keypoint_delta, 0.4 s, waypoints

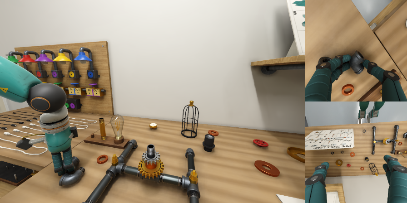R 293 -168 196, 0 100 0, -97 0 25, 126, tips 0 -75 146, 12 74 147, -12 74 147. L -278 291 316, -11 98 19, -49 -22 85, 28, tips 0 24 146, 12 -20 147, -12 -21 147. Base. Head 14 15. Camera 313, 0 25 97, 100 0 0

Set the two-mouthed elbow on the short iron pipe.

R500500500 L500500500509504483490495517t500472488i500520492m500521492 B500500500
